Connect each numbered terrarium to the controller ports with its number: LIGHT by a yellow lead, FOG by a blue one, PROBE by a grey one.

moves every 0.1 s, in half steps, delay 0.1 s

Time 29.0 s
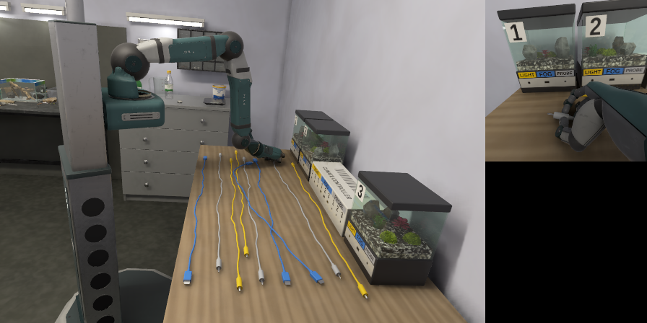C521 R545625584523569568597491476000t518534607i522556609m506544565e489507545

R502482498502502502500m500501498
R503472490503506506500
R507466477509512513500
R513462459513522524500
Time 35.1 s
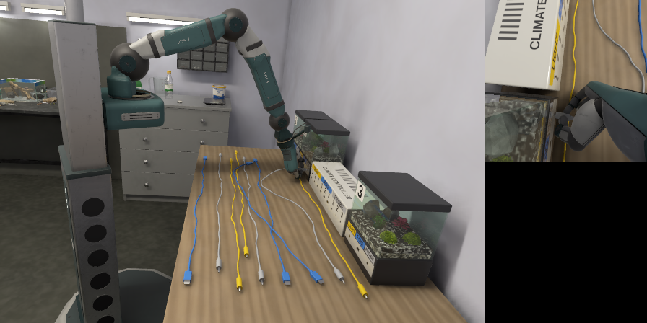C521 R567616541559557557485577438000t520535606i518556609m506545562e492491522

hold
R510498501500500500500
R504498500
hold
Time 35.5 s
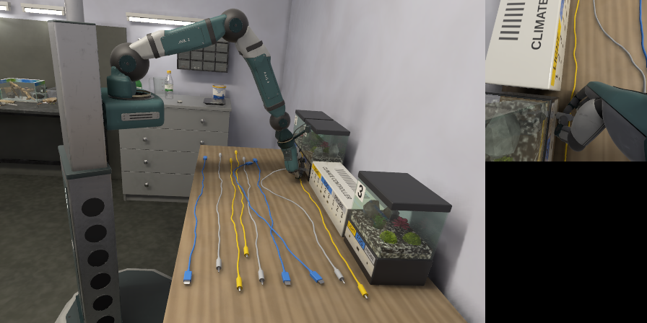C521 R568617541559557556485577438000t520535606i518556609m506545562e492491522

R504498502t502523485i506478480
hold
hold
R504498500
R506500499
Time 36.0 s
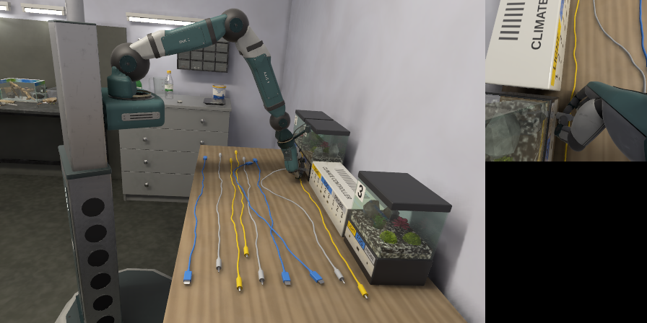C521 R568617541559557556485577438000t520535606i518556609m506545562e492491522

R510500499
R516498502
R518498502
R520498502t503522487
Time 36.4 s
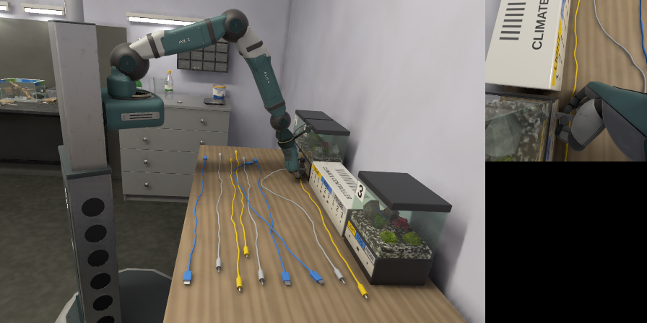C521 R569617541559558556485577438000t519535606i518556609m506545562e492491522

R518498502
hold
R510498503
R504498502
